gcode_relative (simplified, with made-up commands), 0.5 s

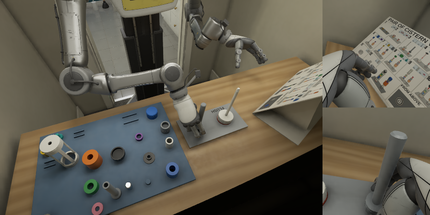R 559 42 34, 9 38 -92, 98 -22 1, 44, tips 14 21 133, 26 82 136, 6 80 135, -11 45 67. L 399 361 133, 89 -6 -46, -7 -100 0, 104, tips 9 10 133, 25 -112 135, 6 -113 135, -11 -113 131. Base. Camera 845 -191 600, -59 18 -79, 33 94 -3

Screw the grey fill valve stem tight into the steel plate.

T1 G91 G1 X0.8 Y-0.8 Z-0.1 A-0.1 B0.1 C22.8 S43.9
T1 M100 (thumb) 0.0 -0.6 1.0
T1 M100 (ring) 0.0 -0.8 2.1
T2 G91 G1 X0.1 Y-0.3 Z0.1
